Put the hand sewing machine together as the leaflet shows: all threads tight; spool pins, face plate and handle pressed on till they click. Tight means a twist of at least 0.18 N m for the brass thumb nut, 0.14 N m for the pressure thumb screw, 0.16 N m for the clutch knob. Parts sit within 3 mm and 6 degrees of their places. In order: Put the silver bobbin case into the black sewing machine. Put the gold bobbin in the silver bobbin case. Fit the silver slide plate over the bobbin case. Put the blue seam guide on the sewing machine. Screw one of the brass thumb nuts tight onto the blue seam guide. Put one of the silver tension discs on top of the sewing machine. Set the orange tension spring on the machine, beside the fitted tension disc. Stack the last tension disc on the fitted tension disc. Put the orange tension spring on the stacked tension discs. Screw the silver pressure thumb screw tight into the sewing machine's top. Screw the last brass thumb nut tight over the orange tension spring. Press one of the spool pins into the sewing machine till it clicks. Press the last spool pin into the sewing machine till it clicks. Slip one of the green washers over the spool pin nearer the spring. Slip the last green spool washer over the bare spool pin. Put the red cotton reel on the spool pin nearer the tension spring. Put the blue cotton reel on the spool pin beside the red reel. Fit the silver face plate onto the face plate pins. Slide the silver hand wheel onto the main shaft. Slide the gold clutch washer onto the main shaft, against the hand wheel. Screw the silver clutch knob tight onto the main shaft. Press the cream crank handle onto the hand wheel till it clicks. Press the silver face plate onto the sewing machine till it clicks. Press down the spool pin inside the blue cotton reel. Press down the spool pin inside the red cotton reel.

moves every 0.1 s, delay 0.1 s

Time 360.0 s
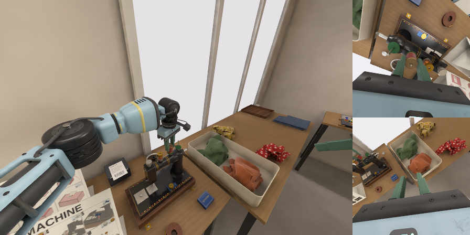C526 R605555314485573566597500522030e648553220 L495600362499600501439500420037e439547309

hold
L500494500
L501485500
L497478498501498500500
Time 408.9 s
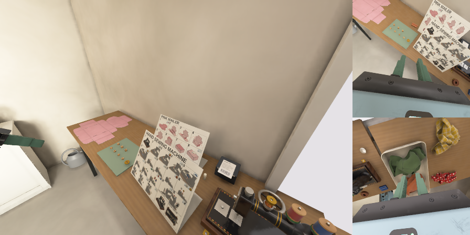C526 R678573249502598482576487437024e636521194 L401555319518573566596500474030e354551225

B493486494
B494488495
B495490496
B497492496
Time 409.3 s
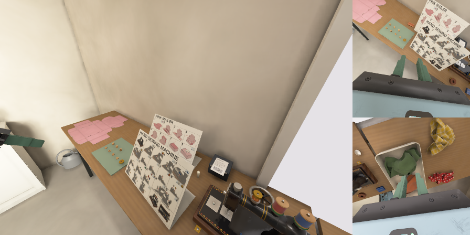C526 R678573249502598482576487437024e636521194 L401555319518573566596500474030e354551225

B498495497
B499497499
hold
hold
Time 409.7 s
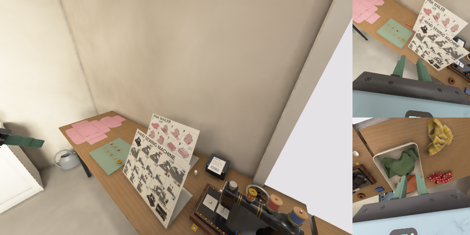C526 R678573249503598482576486437024e636521193 L401555319518573566596500474030e355551225

hold
hold
R500502501e498497502 L500503501
R500509501498500500500e493490509 L500512502498500500500e500501499
R500517501e487488515 L500522503e501504497
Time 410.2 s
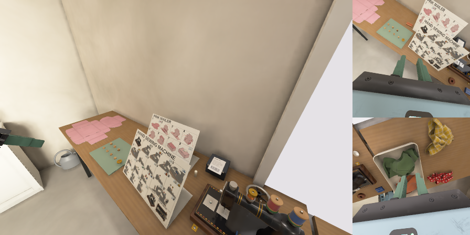C526 R678573249503598482576486437024e635518195 L401555318518573566596500474030e355551224

R500522501499500500500e484492516 L500525502e502506492
R500522499e484497514 L500521499e504502486
R501520498502500500500e485500511 L500517497e507497483
R500515498e485502510 L500511497502500501500e509495484
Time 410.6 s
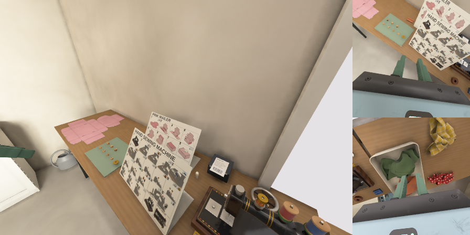C526 R678573239502598479576485437024e628507191 L401557308518575564597499474030e356542209

R500507498502500500500e486500508 L501502498e509491485
R500501499e492497504 L501497499502500500500e507489489
hold
L500500500
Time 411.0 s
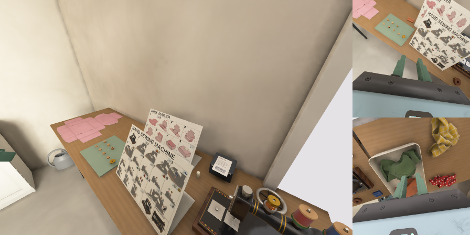C526 R677570233502598482576486437024e624500189 L401552303517573566597500474030e359533200

R500501500500500500500
R500501500500500500517
R495504508500501500500
R488509520501502500500
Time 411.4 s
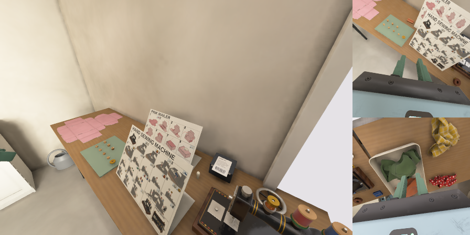C526 R677570234502598482576486437035e624500190 L401552303518573566597500474030e359533200

R479517531502504499500
R472524539502505499500
R468528543501505500500
R466530543502505500500
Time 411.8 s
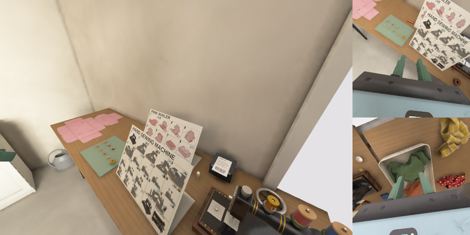C526 R667578249502599484572487432041e627500197 L401552303518573566597500474030e359533200

R466531542502504500500
R465531541502504500500
R465532540502504500500
R465533539502503499500
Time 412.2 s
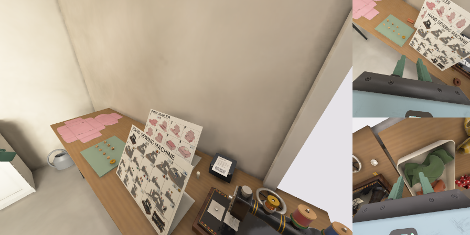C526 R654590265502599486568488427041e631503207 L401552303517573566597500474030e359533200

R464533538502503500500
R464533538502504500500
R466533537502505500500
R468531535502505500500e507525537
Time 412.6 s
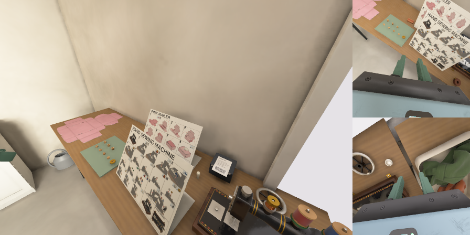C526 R636607284502599488563489423041e637513228 L401552303517573566597500474030e359533200

R470529535503506500500
R472528536503507499500
R474528538503507499500
R474529543504508500500
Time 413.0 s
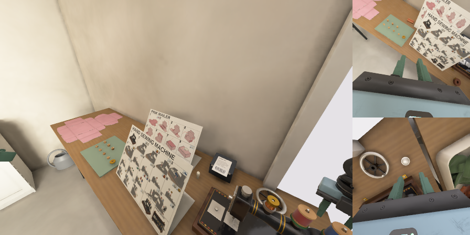C526 R623620300502600491555492417041e635520247 L401552303517573566597500474030e359533200

R476528548505510500500e480516549
R482524553505511500500
R490520554505511500500
R498515545504509500500
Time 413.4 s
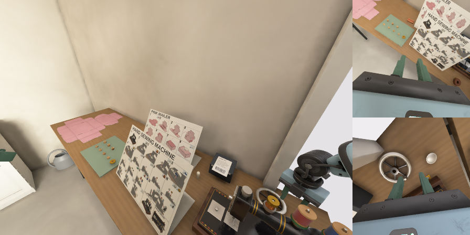C526 R613632321500600496542497409041e625528267 L401552303517573566597500474030e359533200

R503511532503506500500
R504505517
R503500506502501500500
R503499503
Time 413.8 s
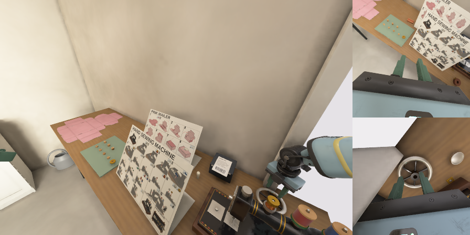C526 R613636332500600500535500406041e622532273 L401552303518573566597500474030e359533200

R503499502500501500500
hold
R502499501
R499502496
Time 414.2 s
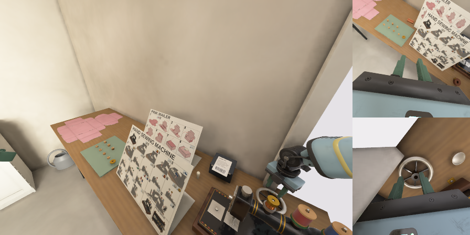C526 R613636332501600501535501406041e622532273 L401552303518573566597500474030e359533200

R495506491499500500500
R494512490
R496517494499500500500
R498519497
